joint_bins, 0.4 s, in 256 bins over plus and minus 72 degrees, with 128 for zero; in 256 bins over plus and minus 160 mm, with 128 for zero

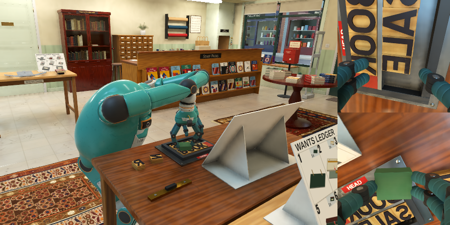R joints 125 87 -76 116 -68 95 31, 442 -247 94, -1 1 -100, -88 -47 1, 45, tips 0 -31 145, 12 31 146, -12 31 146. L joints 132 38 -76 105 -83 83 -119, 433 -73 64, 16 -12 -98, -79 58 -20, 70, tips 0 44 146, 12 -42 146, -12 -42 146. Torso joints 369. Base. Camera 675 -1169 529, -30 90 -30, 95 32 2

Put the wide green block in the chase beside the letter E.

134 112 125 130 124 125 173 62 128 128 128 128 128 128 128 128 128 129 149 132 140 140 134 121 142 128 128 128 128 128 128 128 128 128 128 128 128 128
